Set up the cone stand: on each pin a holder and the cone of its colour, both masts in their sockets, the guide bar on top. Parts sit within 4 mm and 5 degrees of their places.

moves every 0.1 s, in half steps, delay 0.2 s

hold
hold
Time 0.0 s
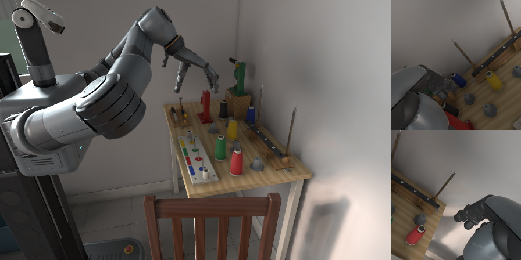C528 R499560438500600500599500513096t517487622i529606624m506607625r482607621e464538347 L476561537500600500401500486096t517513622i529394623m506393625r482393621e385570556

Lr501511501
Lr504542495
Lr505563468
Lr504553450
Lr501527455
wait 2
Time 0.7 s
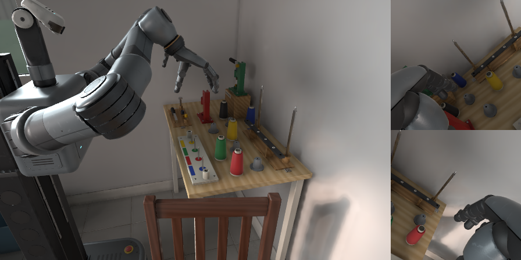C528 R499560438500600499599500513096t517487622i529606624m506607625r482607621e464538347 L476561537500600500401500486096t517513622i529394623m506393625r487455594e385570556

R500500496 L502504500m500501500r500499495
R505500472 L518520505500498500500t500494502i499506501m500506500
R509500443 L537540512500494500500t500489502i499511501m500512500
R516500417 L557556519500488500500t500488502i499511501m500512500
R519500401 L571564522500484500500t500489500i499512500m500512500
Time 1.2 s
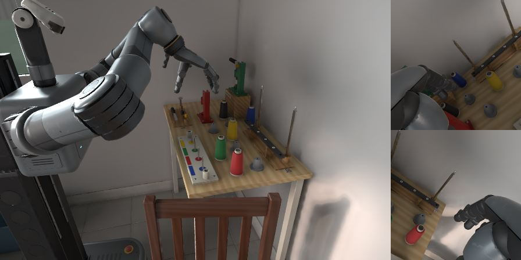C528 R499560436500600499599500513096t517487622i529606624m506607625r482607621e463538345 L478563537500600500401500486096t517512622i529395624m506395625r487460568e385570556

R519500395 L577568524500482500500t500490500i499512500m500512500
R519500397500500500500e434508427 L579566526502482498500t500491500i499511500m500512500
R519500397e429504434 L582566530502480498500t500489500i499510500m500511500
R517500403 L582566528500478498500t500491500i500505500m500505500
R514500419 L583568526500476498500t500499500i500501500
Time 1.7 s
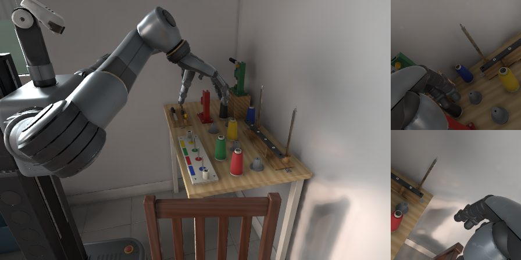C528 R504560410500600500599500513096t517487622i529606623m506607625r482607621e450542325 L496580544499600500404499472064t517495624i527415625m506414625r487460567e390565556

R511500443500500500500 L581566524502476498500t500488498i499508499m500508498r500500498
R507498472 L581568526502478498500t500498500i500501500m500502500r500500499
R502500492 L579568526502478498500t500490499i500506499m500505499r500500499
L579570526502478498500t500503500i500497500m500497501r500500501
L579572524500480498500
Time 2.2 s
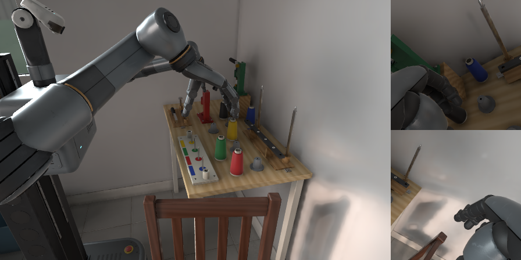C528 R508560391500600500599500513096t517487622i529606623m506607625r482607621e436543315 L516596551499600500411499454045t517484623i526423624m506423624r487460566e410577552

L575576522500482498500
L571578522502484498500
L563582521502488498500
L553582517502490498500
L537572510
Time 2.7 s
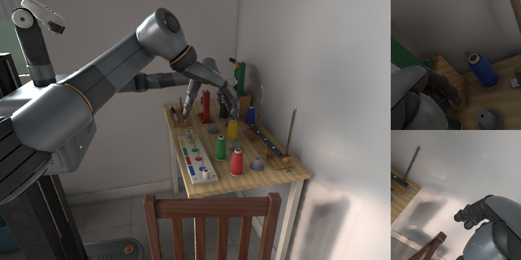C528 R508560391500600500599500513096t517487622i529606623m506607625r482607621e436543315 L537616558499600499422499438047t517485623i526421624m506421625r487460567e430585540

L520554505502496498500
L506530502
R498498500 L502508500
hold
hold
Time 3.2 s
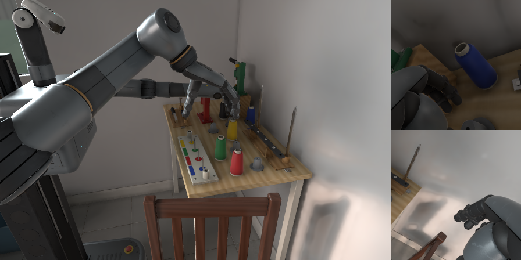C528 R508560391500600500599500513096t517487622i529606623m506607625r482607621e436543315 L547635562499600500426500433047t517485623i526421624m506421625r487460567e439589530

L500514502
L498528506
L498522504
hold
hold
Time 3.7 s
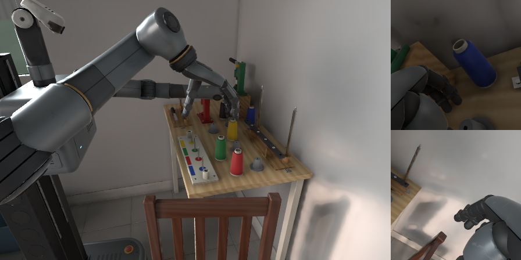C528 R508560391500600500599500513096t517487622i529606623m506607625r482607621e436543315 L547637563500600500426500433047t517485623i526421624m506421625r487460567e439590530

hold
hold
L500518502t500497500i500503500m500503500
L498534502t500495500i500505500m500505500
L498538500t500495500m500505500
L500530500t500496500i500505500m500505500
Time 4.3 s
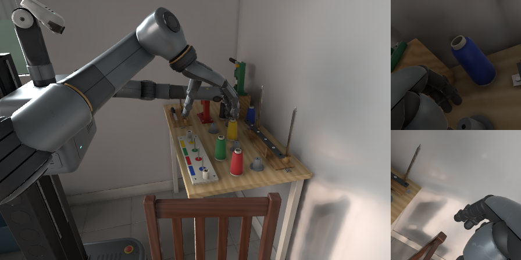C528 R508560391500600500599500513096t517487622i529606623m506607625r482607621e436543315 L547640563500600500426500433047t517485623i526422624m506422625r487460567e439591529

L500516500t500497500i500504500m500505500
Lt500497500i500504500m500505500
Lt500497500i500504500m500505500
L500500500t500497500i500504500m500505500
Lt500496500i500504500m500505500
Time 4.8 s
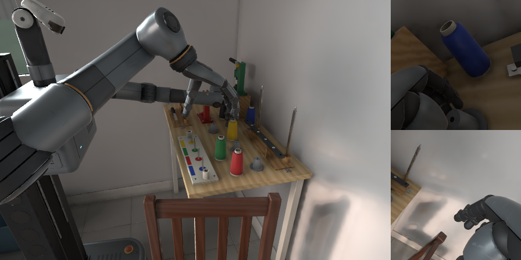C528 R508560391500600500599500513096t517487622i529606623m506607625r482607621e436543315 L547646563500600500426500433034t517479623i526428624m506429625r487460567e439593527

Li500504500m500505500
Lt500501500i500504500m500500499
L500498500i500504500m500499499
L498494498t500495499i500501500m500503499
L494474492t501488498i500502499m500506499r500500497
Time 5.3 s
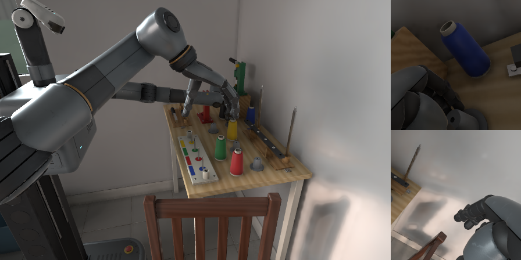C528 R508560391500600500599500513096t517487622i529606623m506607625r482607621e436543315 L547646563500600500426500433027t517478624i525434625m506434625r487460567e439593527

L483456485i500501499e474488535
L464446468i500503499m500506498r500500497
L447446451t500489498i500504499m500507498r500500497
L437450441498500500500t500488497i500505499m500508497r500500497
L433458435t500486497i500505499m500509497r500500497
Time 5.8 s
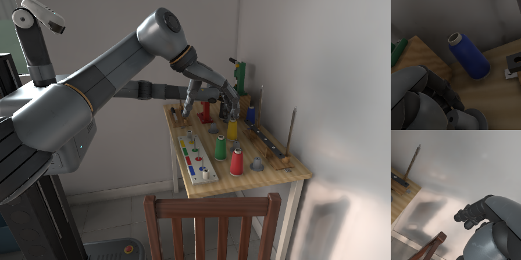C528 R508560391500600500599500513096t517487622i529606623m506607625r482607621e436543315 L541637558500600501426501433023t518475623i525435624m506435625r487460564e433592534

L431466433t501486496m500509496r500500497
L431468433
L431470433r500499497
L430472431e463488522
L428474432e469488518
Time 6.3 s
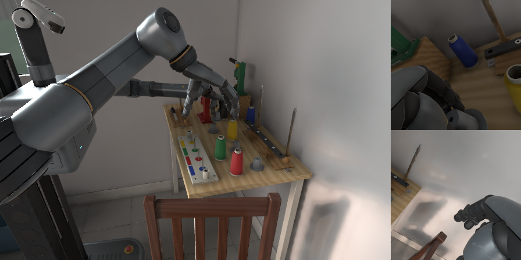C528 R508560391500600500599500513096t517487622i529606623m506607625r482607621e437543315 L525627542501600501426501433023t517474623i525435624m506435625r487459559e418592545

L428478432t500486497r500499499
L428482430
L428486430
L431494433
L437504439
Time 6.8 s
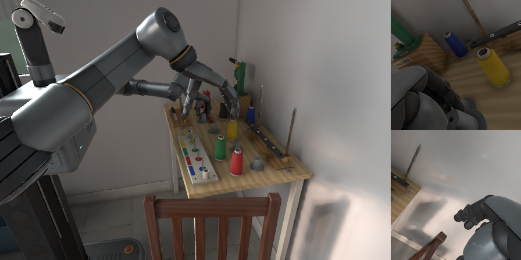C528 R508560391500600500599500513096t517487622i529606623m506607625r482607621e437543315 L504620521501600501426501433023t517474623i525436624m506435624r487458557e408591549

L454518456
L473528473
L489520489t500488497i500504499m500508497r500499499
L498510496498500502500t500491498i500503499m500507498
hold
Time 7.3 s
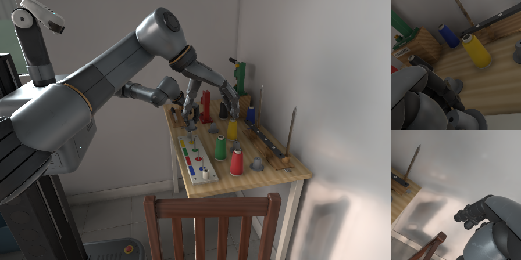C528 R508560391500600500599500513096t517487622i529606623m506607625r482607621e436543315 L492624509501600501426501433023t517474623i525436624m506435624r487458557e404594550

hold
L504502498508500500500m500507497
L506508498514500501500
L504516498510500501500e512498497
L502524500
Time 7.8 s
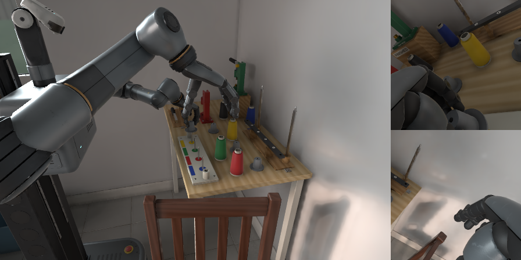C528 R508560391500600500599500513096t517487622i529606623m506607625r482607621e436543315 L493625509500600504426503433023t517475623i525435624m506435625r486457556e405595549

L500538502
L498552500
L498560500
L500556500
L500542498
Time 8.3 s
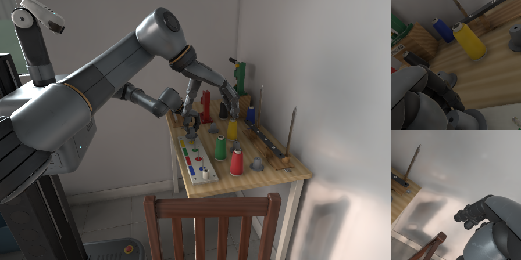C528 R508560391500600500599500513096t517487622i529606623m506607625r482607621e436543315 L493635509499600507426504433023t517475623i525436624m506435624r486457556e406597548

L500522500
L498508500
hold
L500502500
hold
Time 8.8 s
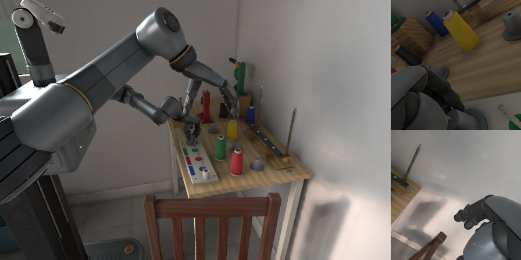C528 R508560391500600500599500513096t517487622i529606623m506607625r482607621e436543315 L493643509499600507426504433023t517475623i525436624m506435624r486457556e404600547

L500500500t500493499i500501500m500506498
Lt500498500m500502500
L500498500t500501500i500499500m500499500
L500494500t500501500i500499500
L500486500t500502500i500498500m500498500
L500466500t500502500i500497500m500498500
L500448502t500505500i501494500m500493500r500501502e508478508
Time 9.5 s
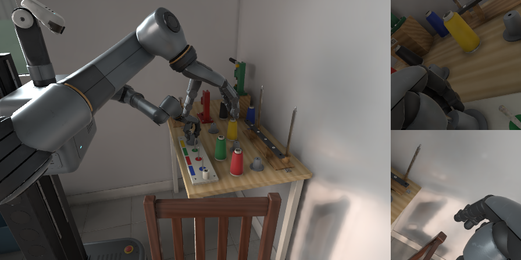C528 R508560391500600500599500513096t517487622i529606623m506607625r482607621e436543315 L493642509499600507426504433026t517477624i525435624m506434625r486457556e404600547

L506442508500502500500t500509500i501489500m500488500r500502506e509472510
L517444519500504500500t500507500i501490501r500502507
L534460540498508500500r500502507
L551478561496514500500i500497500r500501505
L560494575496518500500
